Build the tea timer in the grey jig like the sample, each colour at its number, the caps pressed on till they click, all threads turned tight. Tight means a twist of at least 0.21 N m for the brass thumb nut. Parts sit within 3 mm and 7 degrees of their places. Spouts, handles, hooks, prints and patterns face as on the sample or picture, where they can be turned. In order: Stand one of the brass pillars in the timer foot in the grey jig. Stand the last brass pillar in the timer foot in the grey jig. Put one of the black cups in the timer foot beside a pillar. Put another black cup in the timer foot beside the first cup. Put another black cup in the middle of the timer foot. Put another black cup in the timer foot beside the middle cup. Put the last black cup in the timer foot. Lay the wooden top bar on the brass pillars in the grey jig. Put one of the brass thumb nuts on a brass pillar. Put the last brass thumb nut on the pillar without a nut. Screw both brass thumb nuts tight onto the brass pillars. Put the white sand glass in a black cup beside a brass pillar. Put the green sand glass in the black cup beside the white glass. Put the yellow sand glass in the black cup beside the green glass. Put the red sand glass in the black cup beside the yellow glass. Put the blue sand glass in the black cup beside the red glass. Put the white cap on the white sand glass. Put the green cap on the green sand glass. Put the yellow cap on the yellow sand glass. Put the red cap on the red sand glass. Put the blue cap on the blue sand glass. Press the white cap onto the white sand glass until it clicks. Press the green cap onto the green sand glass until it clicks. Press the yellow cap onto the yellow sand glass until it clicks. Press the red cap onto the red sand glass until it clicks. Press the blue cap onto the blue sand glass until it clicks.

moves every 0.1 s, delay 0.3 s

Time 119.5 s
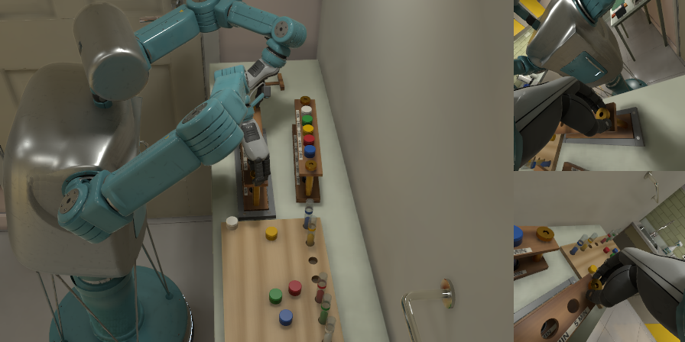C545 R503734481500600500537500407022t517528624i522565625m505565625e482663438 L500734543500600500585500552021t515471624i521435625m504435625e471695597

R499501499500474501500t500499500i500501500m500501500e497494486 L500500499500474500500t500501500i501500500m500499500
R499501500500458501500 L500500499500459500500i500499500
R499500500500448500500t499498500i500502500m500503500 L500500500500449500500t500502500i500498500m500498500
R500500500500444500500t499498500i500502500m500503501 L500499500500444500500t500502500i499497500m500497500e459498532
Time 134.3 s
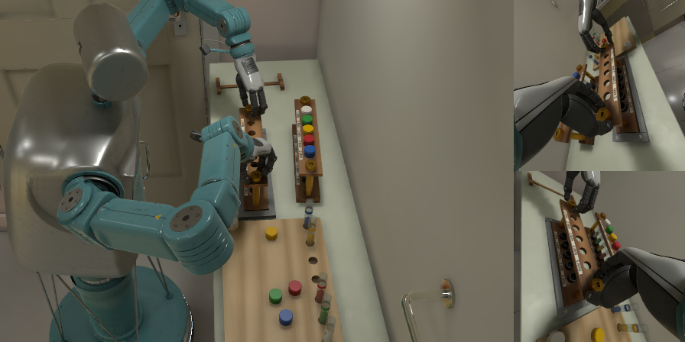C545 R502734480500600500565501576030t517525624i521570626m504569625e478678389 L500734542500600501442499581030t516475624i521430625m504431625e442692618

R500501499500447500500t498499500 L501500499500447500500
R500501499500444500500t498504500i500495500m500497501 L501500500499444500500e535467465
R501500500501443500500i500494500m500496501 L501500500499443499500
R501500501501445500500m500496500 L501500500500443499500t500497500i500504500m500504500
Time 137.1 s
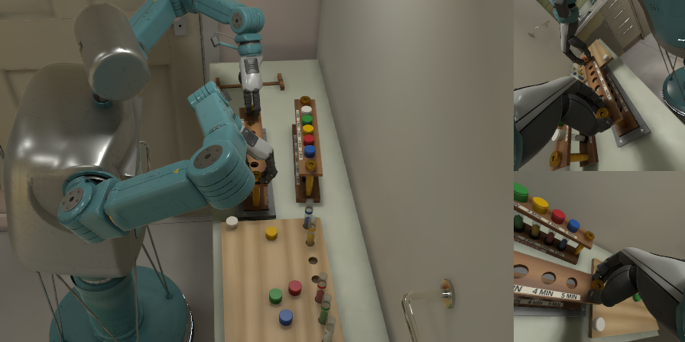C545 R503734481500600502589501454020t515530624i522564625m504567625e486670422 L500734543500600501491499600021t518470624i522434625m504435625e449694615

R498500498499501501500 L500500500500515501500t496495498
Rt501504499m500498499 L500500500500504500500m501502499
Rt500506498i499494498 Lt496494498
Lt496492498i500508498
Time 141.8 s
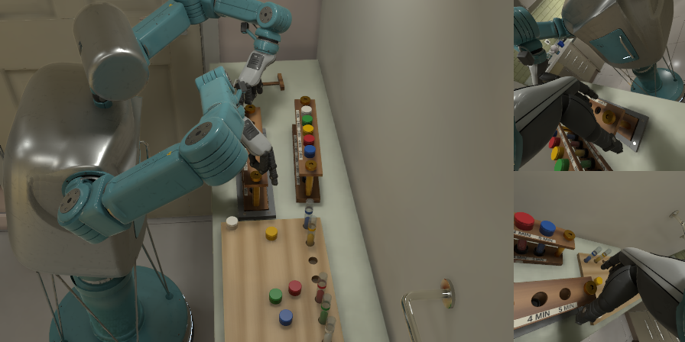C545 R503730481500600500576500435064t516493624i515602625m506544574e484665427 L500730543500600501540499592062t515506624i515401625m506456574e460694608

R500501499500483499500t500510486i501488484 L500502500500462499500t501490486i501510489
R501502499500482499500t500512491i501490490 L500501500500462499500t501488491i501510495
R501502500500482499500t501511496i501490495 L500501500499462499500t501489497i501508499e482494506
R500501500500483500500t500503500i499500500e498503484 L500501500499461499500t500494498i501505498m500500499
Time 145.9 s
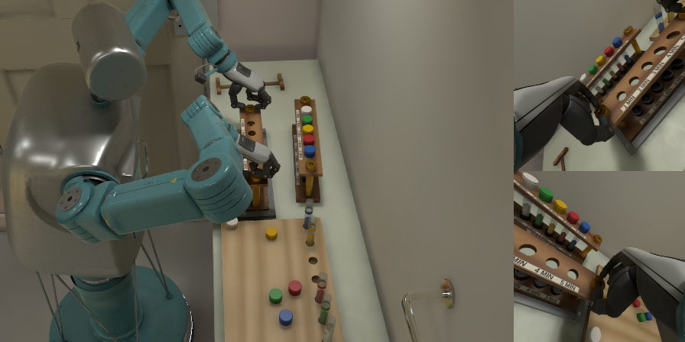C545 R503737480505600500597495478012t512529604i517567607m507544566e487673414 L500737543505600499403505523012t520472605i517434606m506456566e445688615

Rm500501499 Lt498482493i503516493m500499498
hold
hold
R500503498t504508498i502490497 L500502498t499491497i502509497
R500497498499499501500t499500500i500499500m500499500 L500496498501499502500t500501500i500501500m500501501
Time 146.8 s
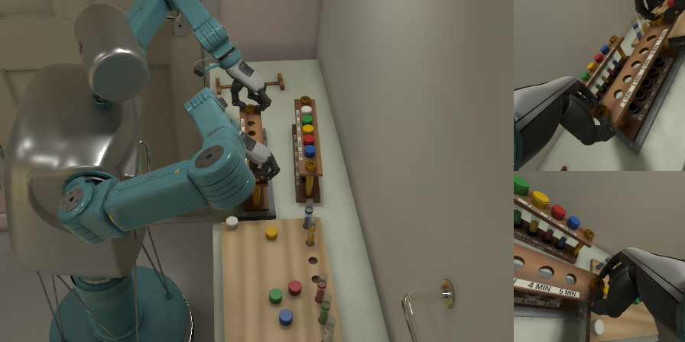C545 R503737480504600498594496466012t512528605i518566607m507544563e487672420 L501737543503600498406503534013t521473606i518435606m506456563e441690618

R501502500500466500500t505498501i500501501m500500506 L500501500500466500500t497501500i499498501m500500506
R500502500500468500500m500500508 L499501500500468499500m500500506
R500502500501480500500t504499501m500500506 L500502500501480500500t498500501m500500506
R500501500501492500500t502499501m500500505 L500501500500492500500m500500505
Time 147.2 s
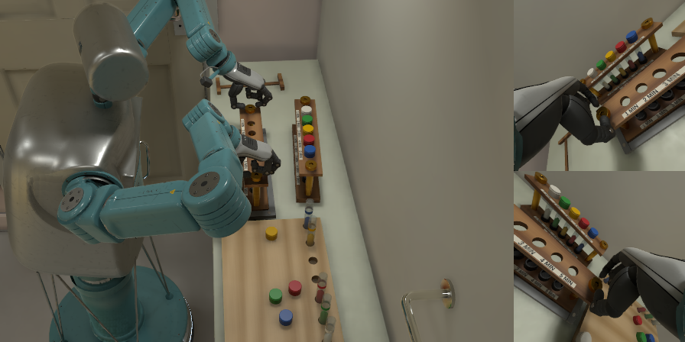C545 R504735480504600500599496512013t512527605i517567607m507543566e485674407 L500735543503600500401503488015t520474606i518433606m506457566e450682611

hold
R500500500 Lt499500500
hold
hold
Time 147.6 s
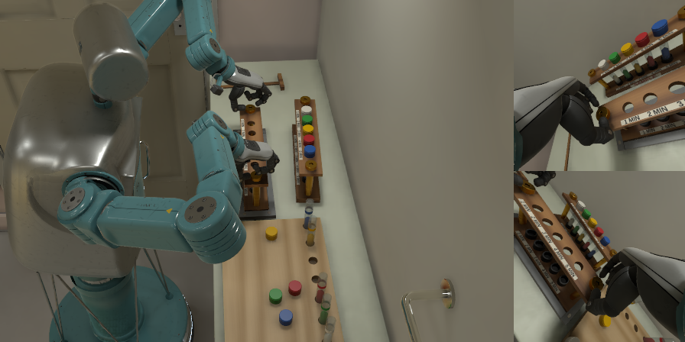C545 R503736480504600502593495536015t517526606i517568608m507543573e484679397 L500736543504600501407504464015t518474607i517432607m506457573e456677604

R501501500500501500500t501503500i500497500 L500502501t500497500i500502500
R501502500t501505500i500495500 L500504501501501501500t501495500i501505500
hold
R500502500t500501500i500499500 Lt500497500i500504500
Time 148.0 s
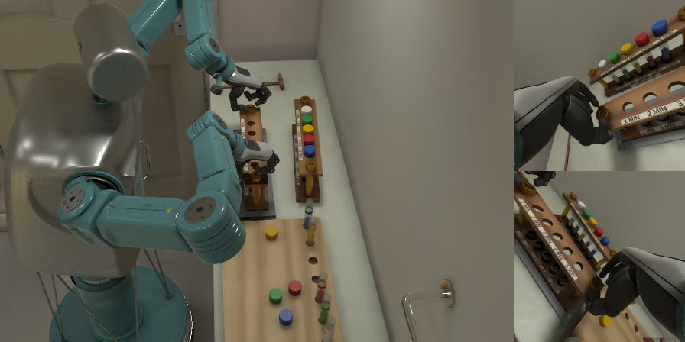C545 R503736480504600502593495535015t517525606i517568608m507543574e483679397 L500736543504600501407504465015t517474606i517432607m506457574e456677604

R500505500t500505498i501494497m500500499 L501504500t500495498i501506498m500500499
R500508500t501512495i502488494m500500497 L501508500t501488495i502512494m500500497
R500511500499500501500t502516493i503484492 L500511500t502483492i503516491
R500513500499502501500i503484492m500500497 L500513500500502500500t502484493i503515492m500500497
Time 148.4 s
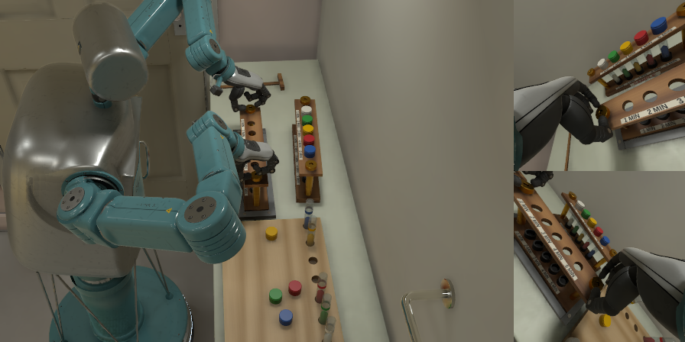C545 R504736480504600502594495535012t517527607i517565608m507543574e484679397 L500736543503600502406503466012t517472607i517434608m506457574e457677604

R500513500499511501500t502515494m500500497e506499514 L501513500500511501500t502485494m500500497
R500513500499521502500i503484493m500500497e508494525 L501512500500521502500m500500497
R501513500499527502500t503516494i503483492m500500497e509492530 L502512500500527502500t501484494i503517492m500500497
R501512499499528501500 L502512499500528502500
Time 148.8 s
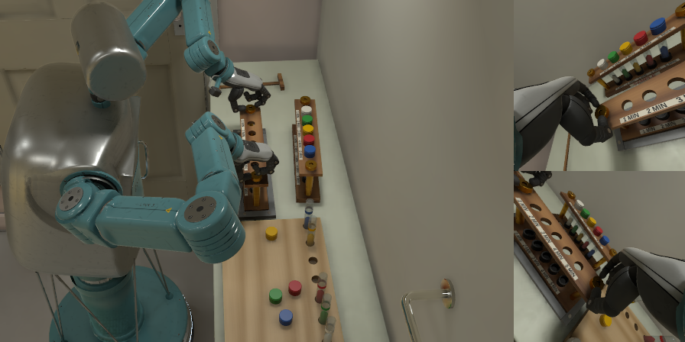C545 R504737480505600502595494532012t516528605i517566607m507543571e484680398 L500737543505600502405505468012t518472605i517434607m506456570e457678604

R501512499499528501500t506516494i503482492m500500497 L502511498500529502500i503517493m500500497
R501511498499527502500 L501511498501527501500e482514514
R501511497499518502500 L501510498501518501500
R500511498499508501500m500501498 Lt497483494m500499498
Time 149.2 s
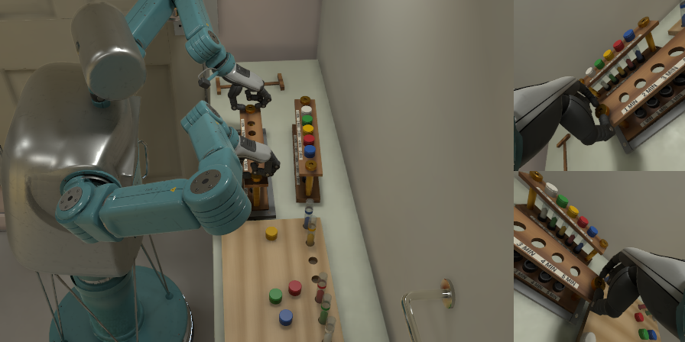C545 R503737481506600500600494496011t511529605i517567607m507544567e486675408 L500737544504600499400504503012t522472605i518434606m507456567e449684612

hold
hold
R501504497t506512496i502486495m500500499 L500504497t498487495i502513495m500500499
R501497497t502504499i501495499m500499500 L500497497t499495499i501505499m500501500
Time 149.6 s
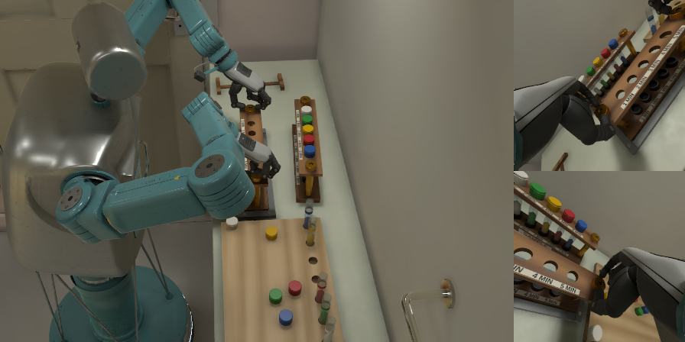C545 R503737481505600499597495477012t511529605i518567607m507544565e488674416 L500737544504600499403505522013t522472605i518434606m507456564e443687616

R501490497t500499500i500501500m500500501 L500490497t500501500i500499500m500500501
R500484498m500500501 L500484497500502500500t500502500m500500501
R499482500t498497500i499503499 L499483498t500503500i500497499
R499487501t502496500i499504500m500499504 L500487500t498504500i500496500m500501504
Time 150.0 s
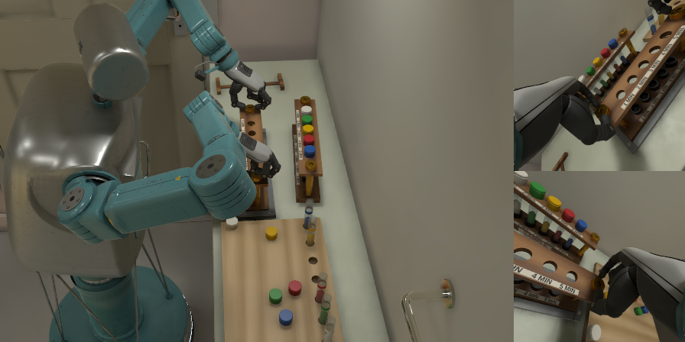C545 R503736480504600498597496477011t512528606i519566608m507544564e488674416 L501736543503600499403503523012t522472606i518435607m507456564e443687616

R501494500t504496501m500500506 L501493501t496503500i499497501m500500506
Rt505497501i499502501m500500506 Lm500500506
R500500500m500500506 Lt497501500m500500506
Li500499500
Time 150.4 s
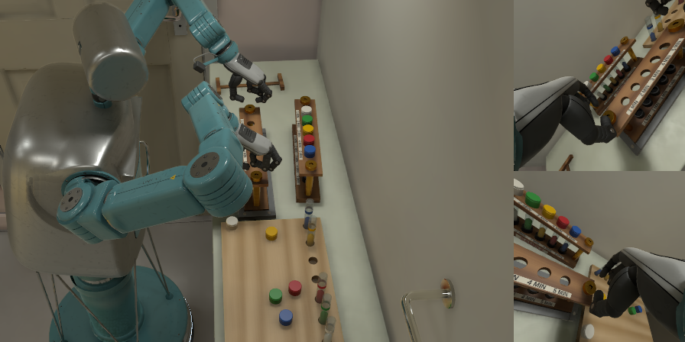C545 R503730480504600498597496476016t512525605i518569607m507544566e486671415 L500730543503600499403503524017t521476606i518431606m507456566e443685615

Rt501500500
Rt501500500 Lm500500501
Rm500500501
R500501500
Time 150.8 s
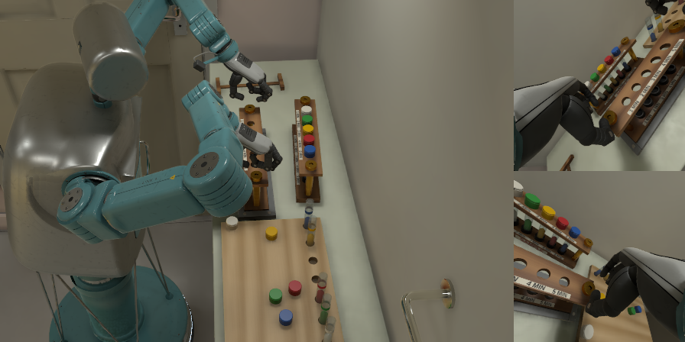C545 R503730480504600498597496476018t516524606i517570608m507543573e486671415 L500730543503600499403503524019t518477606i517430607m506457573e443685615

L501501500m500500501
hold
L500501500
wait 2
Rt500499501i500501502m500500501
Rt501494509i499508511m499501512
Rt502482517i501521517m498512533
Rt499471516i503528514m498541547
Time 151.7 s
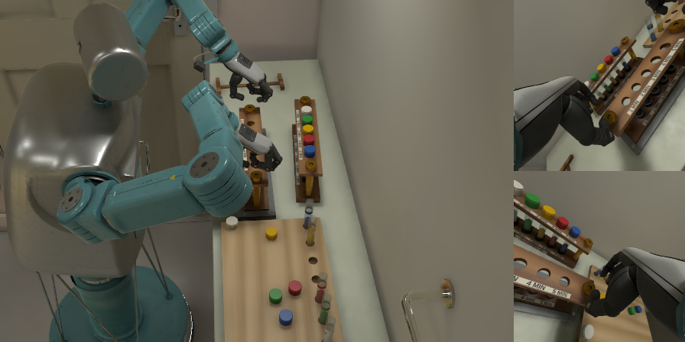C545 R503730480504600498597496476018t517524606i517570608m507543574e486671415 L500730543503600499403503524019t518477606i517429607m506457574e443685615

Rt500472508i504523506m498555539
Rt498481501i504511501m500546519
Rt498491499i503506499m500526503
Rm500514499
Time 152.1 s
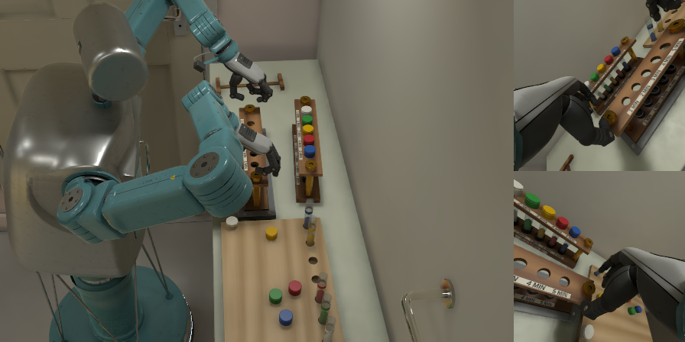C545 R503730480504600498597496476064t517502624i518596625m504565616e486671415 L500730543503600499403503524019t518477606i517429607m506457574e443685615

hold
R500498499t500504501i500497501m500497500
R502487495t500509501i500491501m500489500
R505478488t500514501i500488501
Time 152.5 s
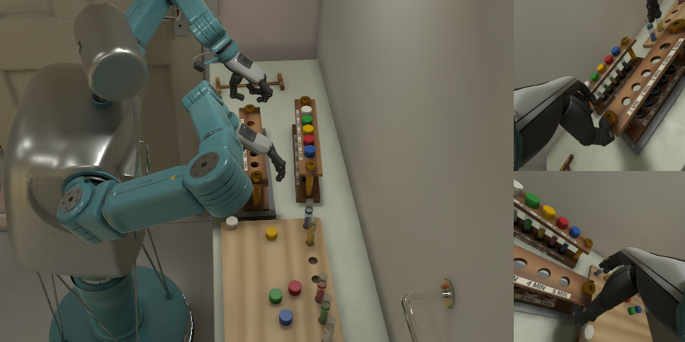C545 R503730480504600498597496476096t515488623i521605625m504604626e486671415 L500730543503600499403503524019t518477606i517429607m506457574e443685615

R511482472501500500500t500513501i500489500m500489500e488497467
R516493457501500501500t500511500i500491500m500489500e485505453
R519499449t500511500i500490500m500488500
R520500449t500511500i500490500m500488500
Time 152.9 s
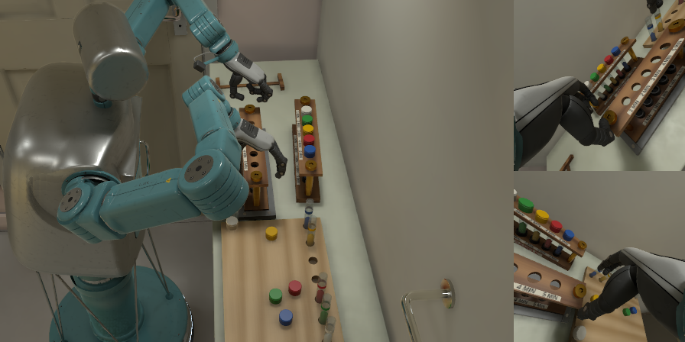C545 R505724476504600499597496476080t515499625i521594626m504595626e484669412 L500730543503600499403503524019t518477606i517429607m506457574e443685615

R520500450t500511500i500490500m500488500
R519501449500500501500t500510500i500489500m500487500
R519502449t500509500i500488500m500488500
R520503449t500509500m500494500e473518465
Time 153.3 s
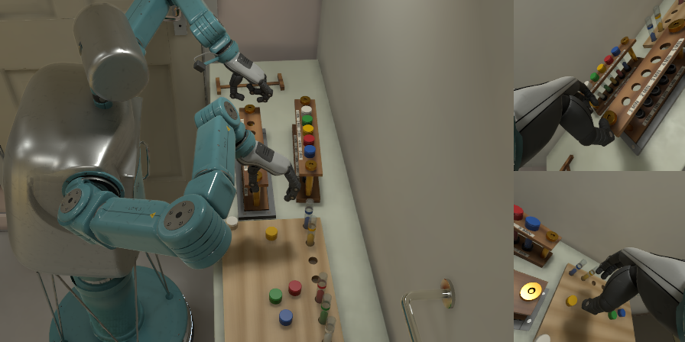C545 R513723455503600500597497476054t515512625i521582626m504581626e477674391 L501730543503600499403503524019t518477606i517429607m506457574e443685615

R520503449500500500500t500503500i500493500m500496500
R519502449t500504500
R519504449t500502499i500496499m500498499
R519505450500500501500t500508498i500494498m500497498
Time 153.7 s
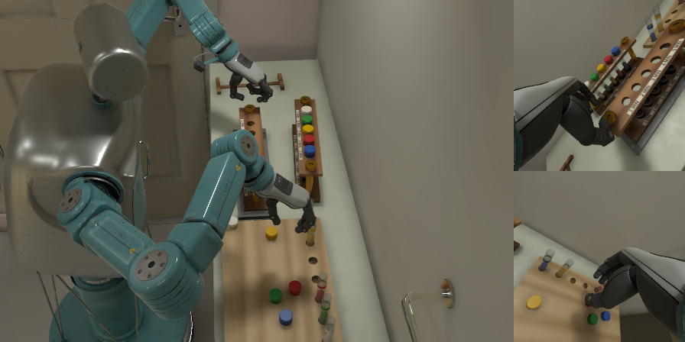C545 R521724433502600500597498476031t515523625i521570626m504568626e467683374 L501730543503600499403503524019t518477606i517429607m506457574e443685615

R519505450t500502500i500500499m500500499
R520505450i500502500m500501500
R520505450i500503501
R518506452500500500500e488507494
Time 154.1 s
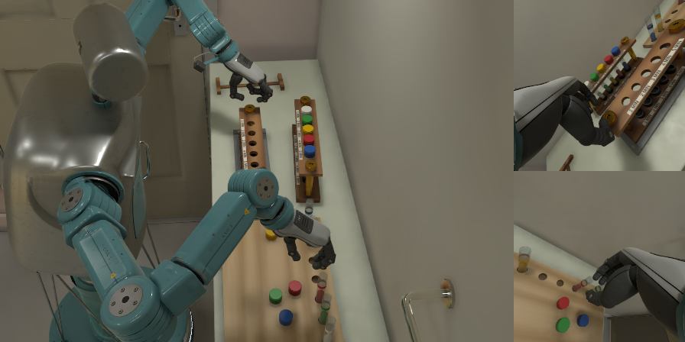C545 R528725412501600500597500476022t515528624i521564625m504566624e457691365 L500730543503600499403503524019t518477606i517429607m506457574e443685615

R514511463e491505495
R509514477
R504511489
hold
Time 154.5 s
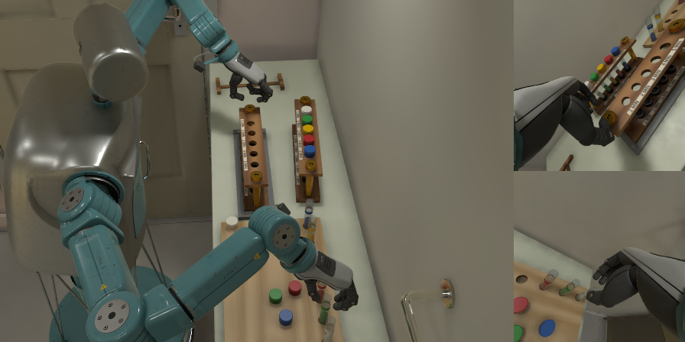C545 R536728391500600501597500476025t515527625i521567625m504567625e451696361 L501730543503600499403503524019t518477606i517429607m506457574e443685615

hold
hold
hold
R500505501 L501488503500501500500
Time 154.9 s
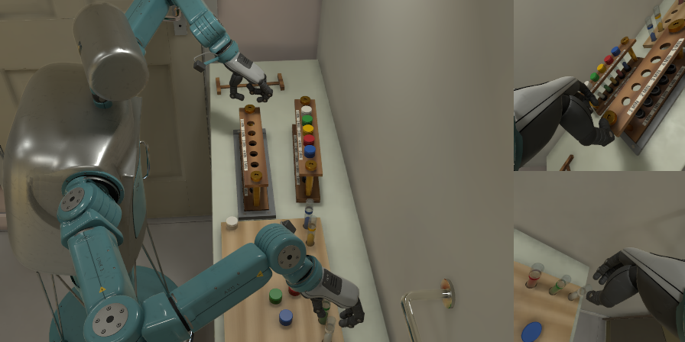C545 R538732387500600500597500476025t515527625i521567625m504567625e449698360 L501730543503600499403503524019t518477606i517429607m506457574e443685615

R500510501t500504500i500497500m500498501 L502475509500503500500
R500513500499500500500t500506500i500495500m500493501 L505470522501506500500
R500511500t500506500i500495500m500493500 L507472533501509501500
R500507500t500506500i500495500m500494500 L508474540500511501500e478509510
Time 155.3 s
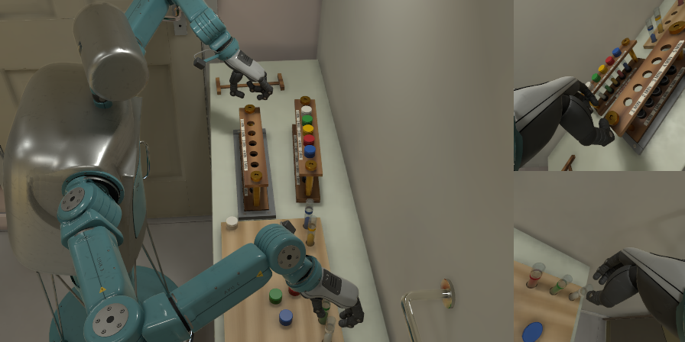C545 R538733387500600500597500476025t515527625i521567625m504567625e449698360 L501727544503600499403503525019t518477606i517429607m506457575e442685616

Rt500505500i500495500m500496500 L509477543500512501500
Rt500504498i500498499m500499499 L509480544501512501500
R500501500t501508497i499495498m500498499 L510485545501513502500
Rt501512496i499493497m500497498 L510489546501513501500
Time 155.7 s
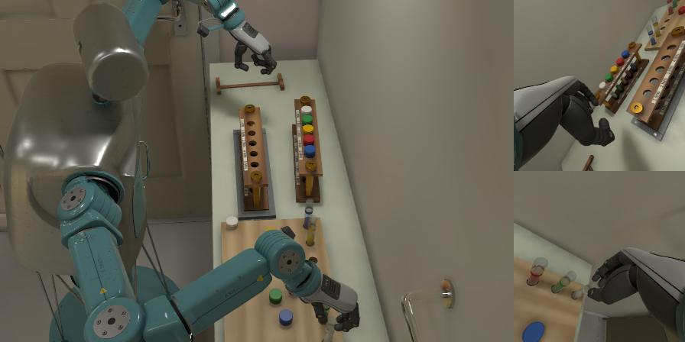C545 R538737387500600500597500476013t515533625i521562626m504560626e449699360 L504715558502600499407502538019t517477606i517429607m506457575e435687619

R500498500t501512496i499492497 L510495545501512501500
R500484500t501512496i500491497 L507504533501509500500
R500468501t502513496i500490497m500496499 L505511520501506500500
R499455502 L502509509
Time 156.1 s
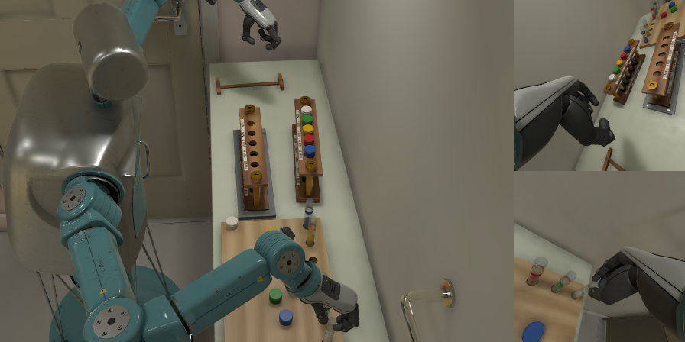C545 R538737387500600500597500476010t515534624i521561625m504559625e449699360 L508709577500600499416500554019t517477606i517429607m506457575e431691621

R499449504
R497448511500499501500e511478510
R495452520500498501500e510476511
R491461533500498500500
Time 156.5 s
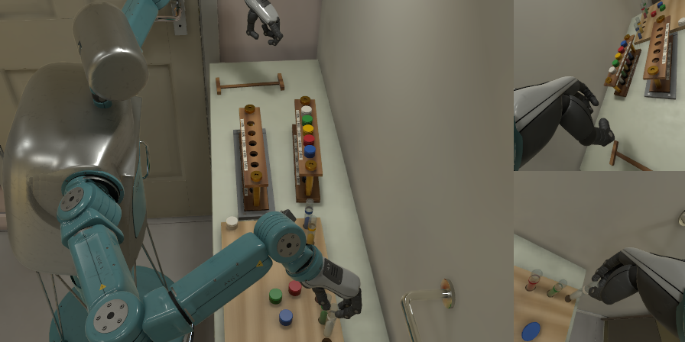C545 R537722387500600500597499476010t515535624i522561625m504558625e450696361 L510712585500600500420500560019t517477606i517429607m506457575e431693622

R489473543500498500500
R487486549500497500500
R486495551500497500500
R486499553500497500500t502514495i499489496e512485514
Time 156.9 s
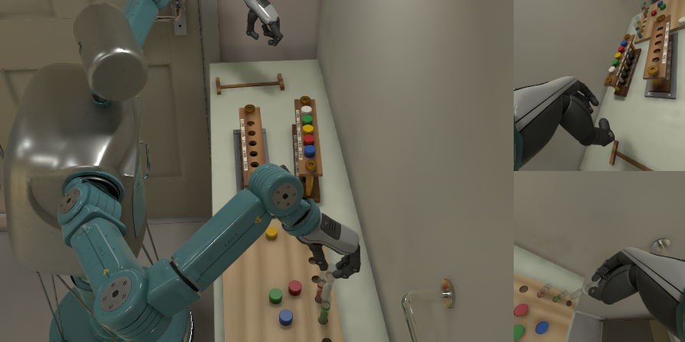C545 R535704398500600500598500478009t515535624i522561625m504558625e455687365 L510712585500600500420500560019t517477606i517429607m506457575e431693622

R486500553500496500500e513483517
R486500553500496500500e515483520
R486501553500497501500e517484523
R486500553501497501500e517483526
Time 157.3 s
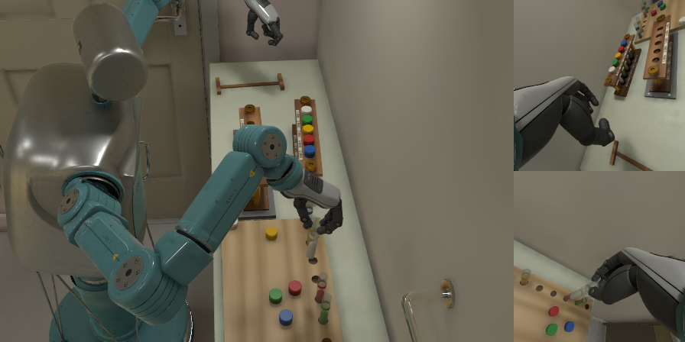C545 R529701420501600499599499483009t515535624i522561625m504558625e461681371 L510712585500600500420500560019t517477606i517429607m506457575e431693622

R485500553501497500500e517484528
R485499553500497500500e517483532
R486500553500497500500e516483535
R487500553501496500500e514484537
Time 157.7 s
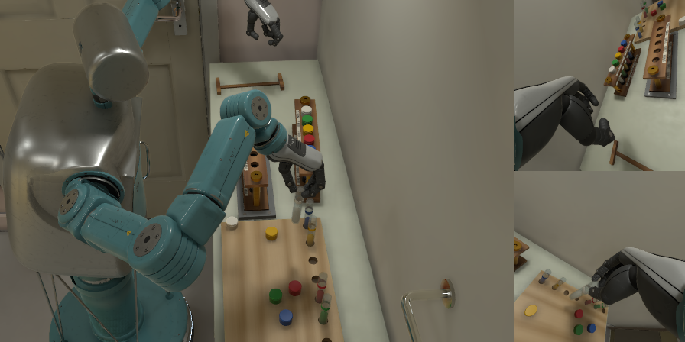C545 R523702443500600500599500488009t515535624i522561625m504558625e467674380 L510712585500600500420500560019t517477606i517429607m506457575e431693622

R486500553501496500500e513485540
R485500552500497500500e512487541
R486501553500497500500e510489542
R486503553501497500500e507490545
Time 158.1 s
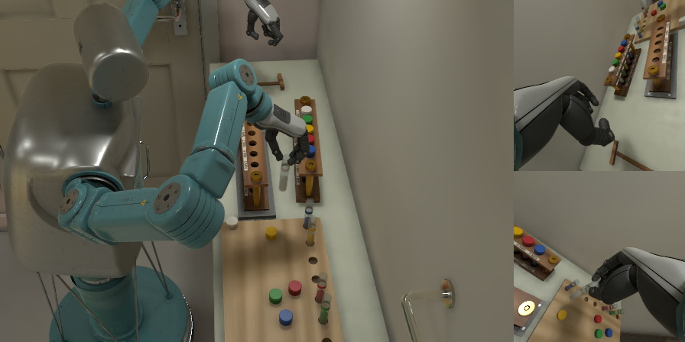C545 R518702465500600500600500493009t515535624i522561625m504558625e474666395 L510712585500600500420500560019t517477606i517429607m506457575e431693622

R486503553501496500500
R486502552500496500500
R486503553500497500500
R486504553500497500500
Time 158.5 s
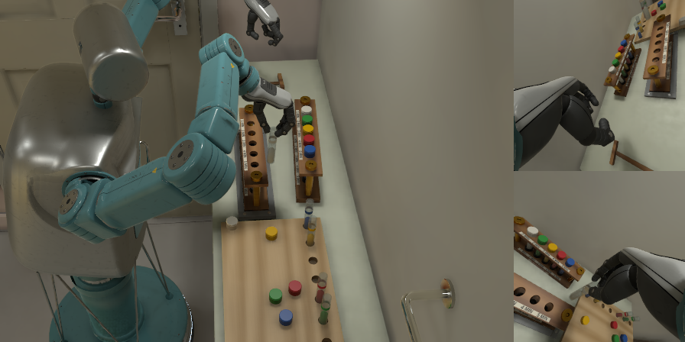C545 R512702488500600500600500497009t515535624i522561625m504558625e479661413 L510712585500600500420500560019t517477606i517429607m506457575e431693622

R486504553501497500500e494499548
R486504552501497500500e491500547 Le499497500
R486506550501497499500e490503545
R489512537500497499500
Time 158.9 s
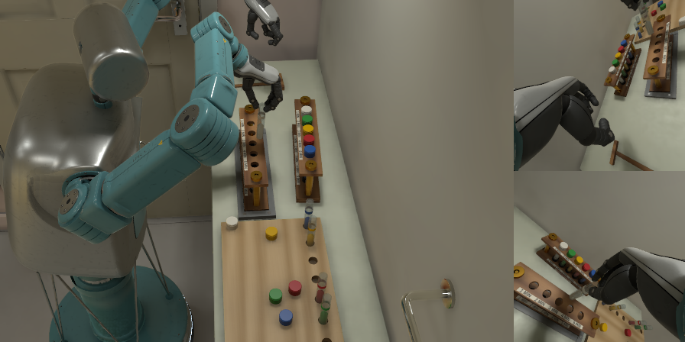C545 R506704510500600499600500502009t515535624i522561625m504558625e480660434 L510712585500600500420500560019t517477606i517429607m506457575e431693622

R494516522500498500500
R498511509
R500504503
hold
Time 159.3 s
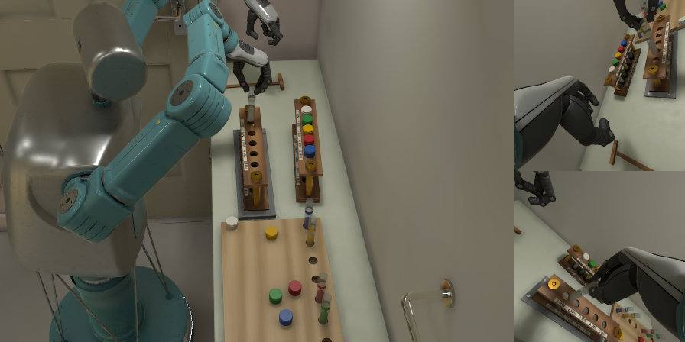C545 R501707529500600499600500506009t515535624i522561625m504558625e476661453 L510712585500600500420500560019t517477606i517429607m506457575e430692622

hold
hold
R498505500500500497500
R496510500500500495500
R497518500500500496500
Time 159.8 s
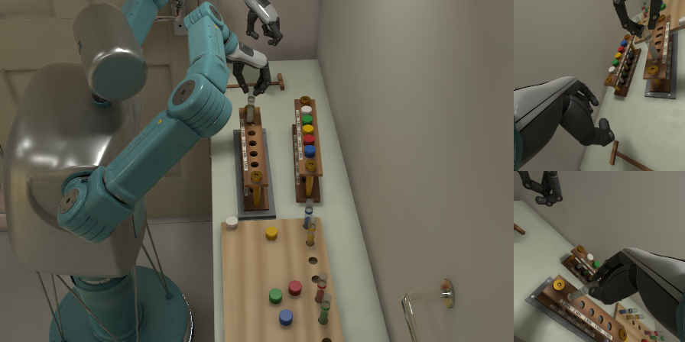C545 R501709530500600499600500506009t515535624i522561625m504558625e477663455 L510712585500600500420500560019t517477606i517429607m506457575e430693622

R499525500
R501533500e512518503
R501537500e517527503
R500533500e517529503
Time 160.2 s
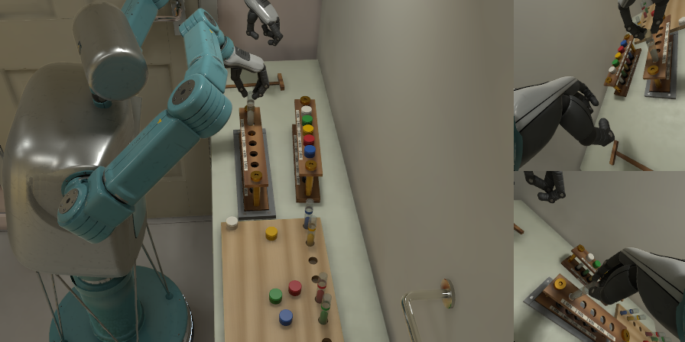C545 R500714530505600499600495506009t515535624i522561625m504558625e477663455 L510712585500600500420500560019t517477606i517429607m506457575e430692622

R500525500e511521503
R499519500e507514501
R499515500t502510497i499491497e505512503
R500508500t501503499i499497499m500499499e503507501
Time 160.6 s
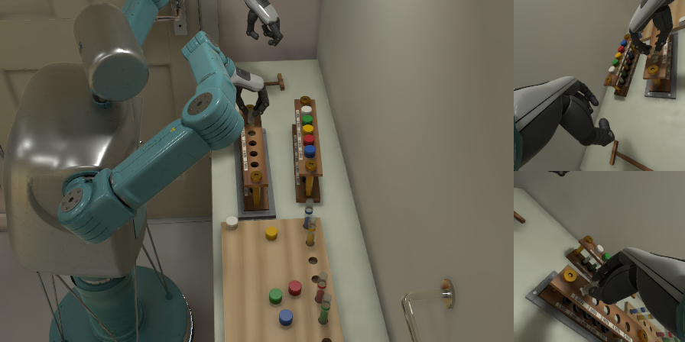C545 R500728530505600499600495506009t515535624i522561625m504558625e483673457 L510712585500600500420500560019t517477606i517429607m506457575e431693622

Rt500499500i500501500m500501500e502504500
Rt500499500i500502500m500502500
R500500500t500499500i500502500m500502500
Rt500498500i500502500m500503500
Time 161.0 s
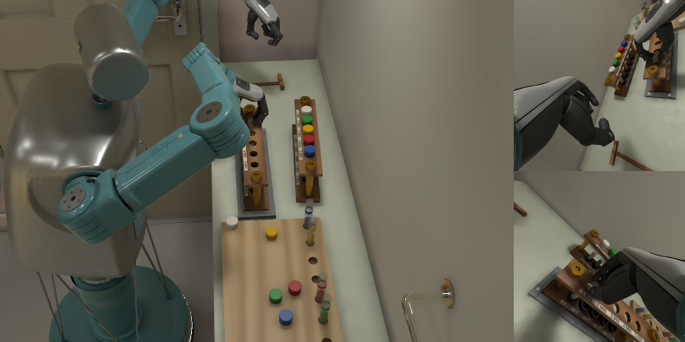C545 R500734530505600499600495506010t515534624i522561625m504558625e485678457 L510712585500600500420500560019t517477606i517429607m506457575e431693622

Rt500496500i500504500m500504500
Ri500503500m500504500
Ri500501500m500504500
Rt500498500
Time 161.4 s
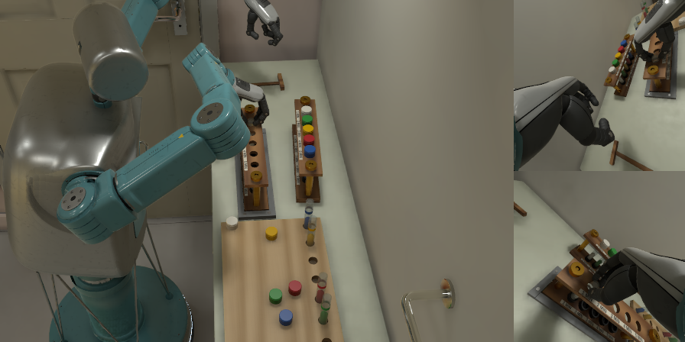C545 R500734530505600499600495506014t515533624i522564625m504560625e485678457 L510712585500600500420500560019t517477606i517429607m506457575e431693622

hold
Ri499500500
hold
hold
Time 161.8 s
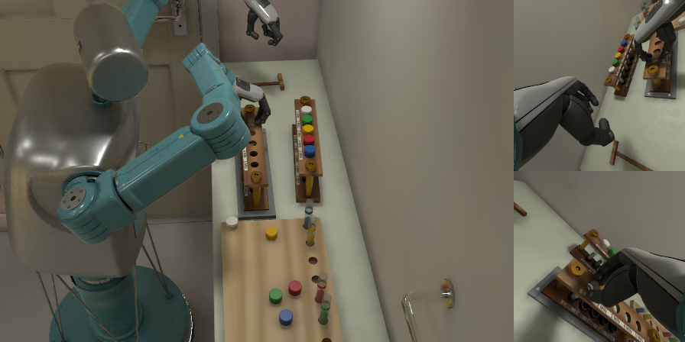C545 R500734530505600499600495506022t515529624i522566625m504565625e485678457 L510712585500600500420500560019t517477606i517429607m506457575e431693622

R501486496t500498500i500501500m500501500
R503473489
R508478473
R513491456e510493457
R516499447e511497447
R516500446e508499444
